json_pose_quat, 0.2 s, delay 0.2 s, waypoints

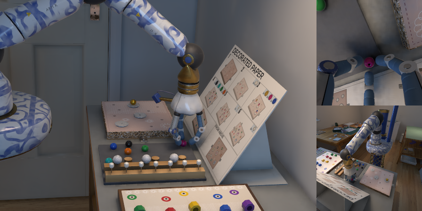R 611 -5 812, 0 0 -100, 82 57 0, 28, tips 0 -22 146, 19 11 147, -19 11 147. Base. Camera 254 -1365 1474, 18 91 -37, 98 -18 5
{"arm": {"position": [0.611, -0.005, 0.812], "rotation": [0.002, -0.463, -0.886, 0.000], "gripper": 0.028, "thumb": [0.000, -0.022, 0.146], "index": [0.019, 0.011, 0.147], "middle": [-0.019, 0.011, 0.147]}, "base": [0.000, 0.000, 0.000]}

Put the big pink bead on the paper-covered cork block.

{"arm": {"position": [0.610, -0.004, 0.805], "rotation": [0.001, -0.463, -0.886, 0.000], "gripper": 0.027, "thumb": [0.000, -0.021, 0.146]}}
